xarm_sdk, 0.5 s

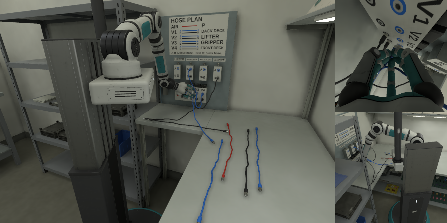R 425 590 141, 85 23 -47, 51 -51 69, 10, tips 0 -13 146, 12 -4 147, 8 10 146, -8 11 147, -12 -4 147. Base. Camera 224 -713 530, 1 93 -37, 100 -2 -2
arm.set_servo_cartesian([425.0, 589.9, 140.7, 123.9, -33.5, 84.9])
arm.set_gripper_position(55)
arm.move_thumb(0.0, -13.1, 146.5)
arm.move_index(12.4, -4.2, 146.7)
arm.move_middle(7.7, 10.4, 146.4)
arm.move_ring(-7.6, 10.8, 146.8)
arm.move_little(-12.1, -4.1, 146.5)
base.move(0.0, 0.0, 0.0)

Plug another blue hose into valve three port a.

arm.set_servo_cartesian([428.9, 593.6, 140.4, 123.9, -33.4, 86.4])
arm.set_gripper_position(41)
arm.move_thumb(0.0, -13.4, 146.5)
arm.move_index(11.6, -4.1, 146.4)
arm.move_middle(8.2, 10.0, 146.2)
arm.move_ring(-7.7, -6.1, 138.1)
arm.move_little(-7.0, 7.1, 142.3)
base.move(0.1, 0.2, 0.0)
